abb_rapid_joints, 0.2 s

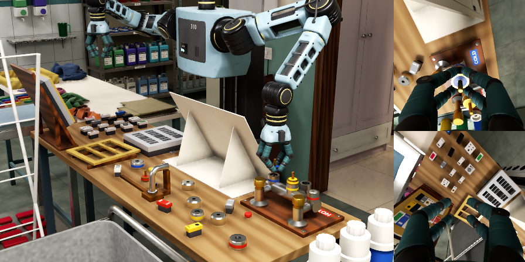R joints 141 100 -117 125 -82 114 74, 320 -400 355, 0 0 -100, -71 71 0, 27, tips 19 -22 131, 19 22 131, -19 22 131, -19 -22 131. L joints 58 138 -109 132 -100 44 160, 112 490 120, 0 0 -100, -97 23 0, 3, tips 19 11 129, 19 -9 129, -19 -10 129, -19 12 130. Torso joints 844. Base. Camera 1011 1592 684, -47 -83 -31, -87 50 -1
T_ROB_R: MoveAbsJ [141.2,99.9,-116.6,125.4,-81.8,114.3,74.2], vmax, fine, tool0;
T_ROB_R: g_MoveTo 27.2;
T_ROB_R: Set_thumb [18.6,-21.7,131.2];
T_ROB_R: Set_index [18.6,21.7,131.3];
T_ROB_R: Set_middle [-18.6,21.7,131.3];
T_ROB_R: Set_ring [-18.6,-21.8,131.3];
T_ROB_L: MoveAbsJ [58.0,138.0,-109.3,131.8,-99.5,43.7,160.0], vmax, fine, tool0;
T_ROB_L: g_MoveTo 3.3;
T_ROB_L: Set_thumb [19.1,10.7,129.2];
T_ROB_L: Set_index [18.6,-8.9,129.2];
T_ROB_L: Set_middle [-18.6,-9.6,129.0];
T_ROB_L: Set_ring [-18.6,11.5,129.5];
Set_torso [844.4];
Set_base [0.0,0.0,0.0];

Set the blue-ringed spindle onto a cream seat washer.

T_ROB_R: Set_thumb [18.6,-21.9,131.3];
T_ROB_R: Set_index [18.6,21.7,131.4];
T_ROB_R: Set_middle [-18.6,21.7,131.4];
T_ROB_R: Set_ring [-18.6,-21.7,131.4];
T_ROB_L: MoveAbsJ [58.3,136.4,-110.6,131.0,-101.1,42.8,161.5], vmax, fine, tool0;
T_ROB_L: g_MoveTo 0.0;
T_ROB_L: Set_thumb [18.3,1.2,125.3];
T_ROB_L: Set_index [18.6,7.9,120.6];
T_ROB_L: Set_middle [-18.6,5.9,121.2];
T_ROB_L: Set_ring [-18.6,-6.3,120.6];
Set_base [-0.2,-0.1,0.0];
